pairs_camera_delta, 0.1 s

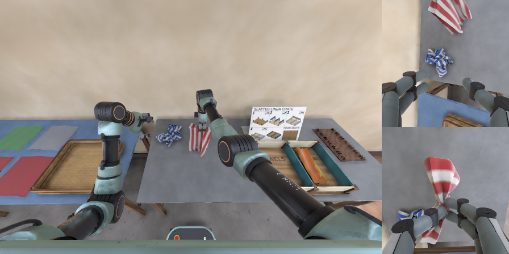R 66 9 795, 0 66 75, 0 75 -66, 0, tips 0 -6 142, 12 7 144, -12 7 145. L -212 4 648, 24 23 94, 0 97 -24, 52, tips 0 35 145, 12 -34 146, -12 -34 147. Base. Head 0 48. Camera 892, 0 -67 -74

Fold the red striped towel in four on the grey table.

R: position x=+0 y=+0 z=+0 rotation rx=+0.0 ry=+0.1 rz=+0.1 thumb thumb_x=+0 thumb_y=+22 thumb_z=-14 index index_x=+0 index_y=-18 index_z=-9 middle middle_x=+0 middle_y=-19 middle_z=-10 | L: position x=+0 y=+0 z=+0 grip=+1 thumb thumb_x=+0 thumb_y=+0 thumb_z=+0 index index_x=+0 index_y=+0 index_z=+0 middle middle_x=+0 middle_y=+0 middle_z=+0 | base forward=+0 left=+0 turn_left=+0.0
